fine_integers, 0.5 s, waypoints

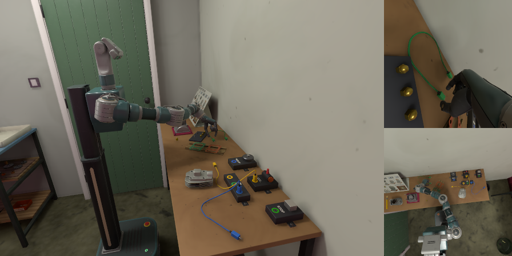R 642 125 39, 0 -47 -88, 100 0 -1, 17, tips 15 24 124, 15 70 125, 6 43 74, -10 40 66, -21 39 60. Base. Camera 292 -1148 581, 15 93 -35, 98 -18 -5
64247,12461,3944,19432,19525,-4957,1730,1487,2399,12413,1521,6957,12527,617,4303,7424,-998,4005,6590,-2121,3893,5951,0,0,0

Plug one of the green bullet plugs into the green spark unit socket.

64832,11414,1380,19713,19297,-5042,1526,1440,2537,12473,1475,6816,12587,621,4317,7465,-1003,4005,6561,-2094,3886,5960,-4,3,-2
